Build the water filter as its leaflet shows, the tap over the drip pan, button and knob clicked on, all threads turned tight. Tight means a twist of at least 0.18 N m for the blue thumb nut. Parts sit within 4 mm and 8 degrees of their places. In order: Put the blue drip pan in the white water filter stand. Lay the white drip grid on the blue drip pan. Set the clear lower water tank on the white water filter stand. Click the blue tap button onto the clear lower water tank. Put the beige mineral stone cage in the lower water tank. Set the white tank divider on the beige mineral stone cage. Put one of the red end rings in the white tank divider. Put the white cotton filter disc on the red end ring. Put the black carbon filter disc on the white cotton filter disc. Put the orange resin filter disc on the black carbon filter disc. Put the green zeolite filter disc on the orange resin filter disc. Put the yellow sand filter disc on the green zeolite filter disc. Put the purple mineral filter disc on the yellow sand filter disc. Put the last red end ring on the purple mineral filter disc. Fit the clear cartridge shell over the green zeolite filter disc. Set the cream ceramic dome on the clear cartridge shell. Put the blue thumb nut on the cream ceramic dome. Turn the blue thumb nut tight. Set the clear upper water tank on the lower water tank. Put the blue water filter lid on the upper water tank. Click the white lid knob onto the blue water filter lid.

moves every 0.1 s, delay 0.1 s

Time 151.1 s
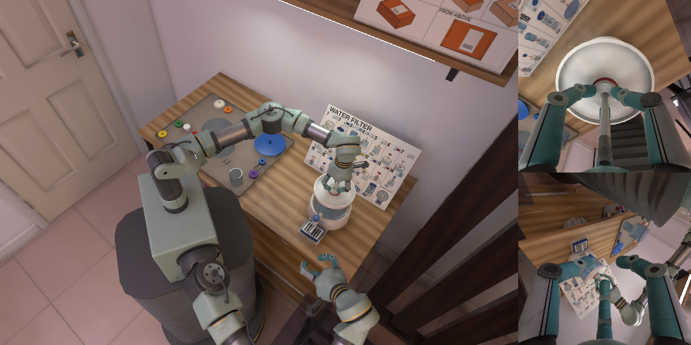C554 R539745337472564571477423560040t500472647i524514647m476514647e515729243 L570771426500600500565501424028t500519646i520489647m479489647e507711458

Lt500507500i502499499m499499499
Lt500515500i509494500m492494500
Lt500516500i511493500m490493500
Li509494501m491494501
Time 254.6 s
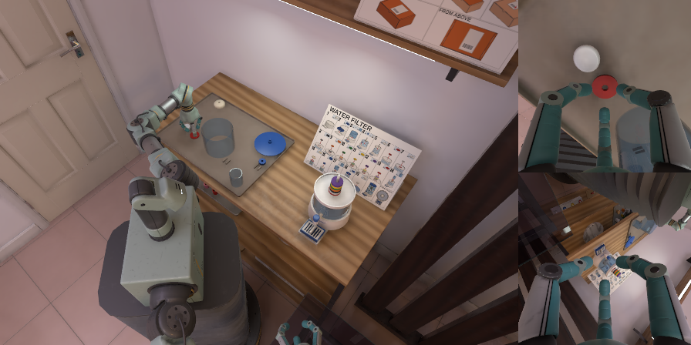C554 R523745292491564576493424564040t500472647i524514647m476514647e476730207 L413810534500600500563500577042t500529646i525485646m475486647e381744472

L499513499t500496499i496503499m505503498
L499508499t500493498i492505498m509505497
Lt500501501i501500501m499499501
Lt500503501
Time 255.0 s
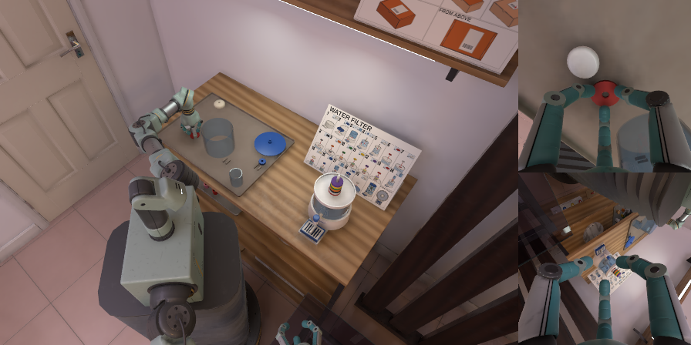C554 R523745292491564576493424564040t500472647i524514647m476514647e476730207 L413814534500600500563500578029t500524645i520489645m482489644e382747472

Li504497502m492496503
Lt500503501m492496503
Lt500501500i501499500m491495502
Lt500495500i495503500m501500502
hold
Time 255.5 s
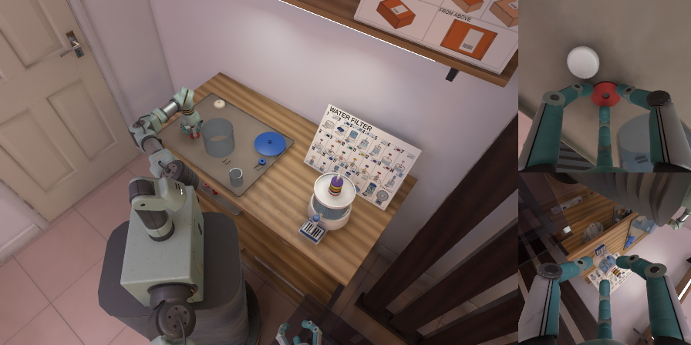C554 R523745292491564576493424564040t500472647i524514647m476514647e476730207 L412814534500600500563500578037t500528647i524486647m479488645e382747472

Lt500495500m502501501
Lt500495500i495503500m503502501
Lt500499500i499501499m504503500
Lt500500499
Lt500500499m504503500
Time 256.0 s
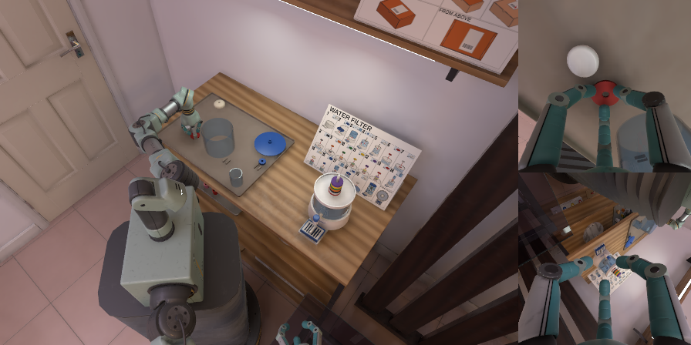C554 R523745292491564576493423564040t500472647i524514647m476514647e476730207 L413814534500600500563500578029t500523647i520488648m482489646e382746472

Lm504502500
hold
Li499500500m503502501
Lm503502501
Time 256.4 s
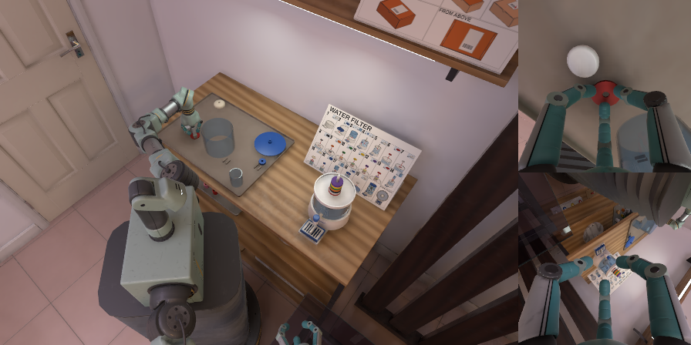C554 R523745292491564576493423564040t500472647i524514647m476514647e476730207 L413814534500600500563500578026t500524647i520489647m486492646e382747472

Lm503502501
Lm504502500
Lm504502500
Lm504502500
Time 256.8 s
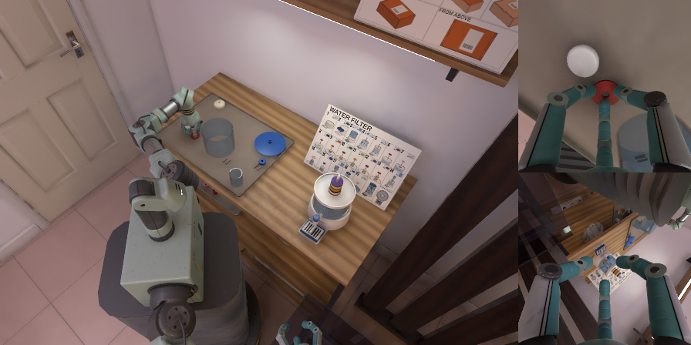C554 R523745292491564576493423564040t500472647i524514647m476514647e476730207 L413814534500600500563500577023t500524646i520488647m490494646e382747472

Lm503502500
Lm503503500
Lm503503500
Lt500498499i496503498m502502498
Lt500494498i491505496m506504496
L499493501t500493497i489506495m508505494e500500500
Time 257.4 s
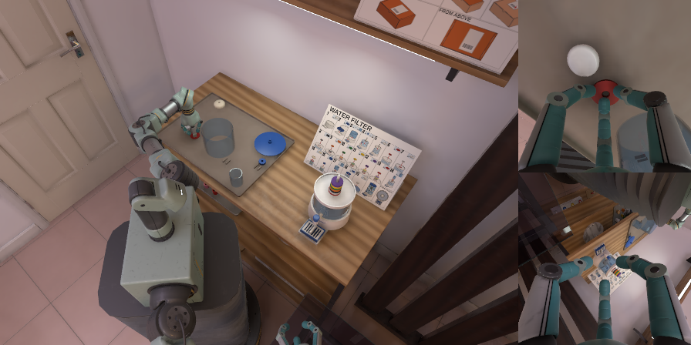C554 R523745292491564576493423564040t500472647i524514647m476514647e476730207 L413814534500600500563500578020t500523646i520488647m494496646e382747472

L500477500t500493498i489507495m507504496e497492500
L503457498t500497499i494504497m504502498
L506441495t500497500i496503499m503502499
L511433491t500503503i503498504m496497505
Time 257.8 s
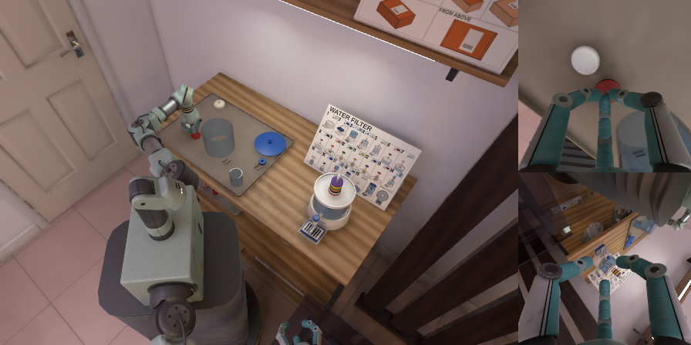C554 R523745293491564576493424564040t500472647i524514647m476514647e476730207 L413809534500600500563500578004t500516644i511494643m500501642e381745472

L516431487t500501503i502499504e495462504
L522436482t500499502i500500503m497497504e497467503
L529443478t500496500i497502500e501473504
L538457472t500495500i495503500e505484505
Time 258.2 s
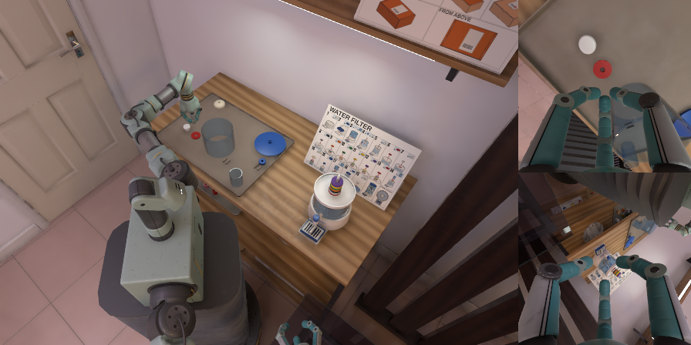C554 R523745292491564576493424564040t500472647i524514647m476514647e476730207 L417787531500600501563500578008t500517647i513493647m497498646e378732473

L547475466t500495500i495503500
L554490461t500496501i495502500
L557498458t500495500i494503499
L558500458t500495500i494503499e523510514
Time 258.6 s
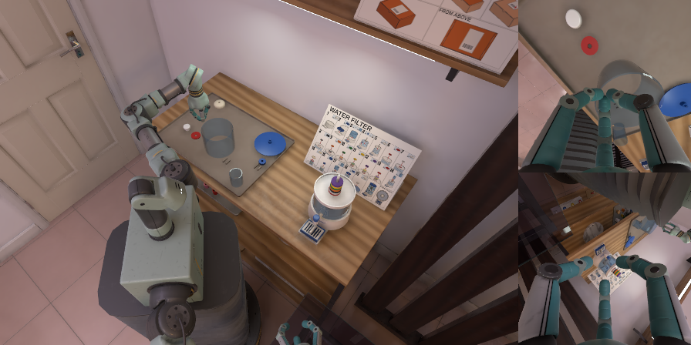C554 R523745292491564576493424564040t500472647i524514647m476514647e476729207 L432776521500600501563500577002t500511647i509495648m496498647e380728475

L558500458t500494499e527509516
L558499458t500496498i494503497m506503497e533509518
L558497458t500495497i493504496m507504496e537505519
L557493458e543500520
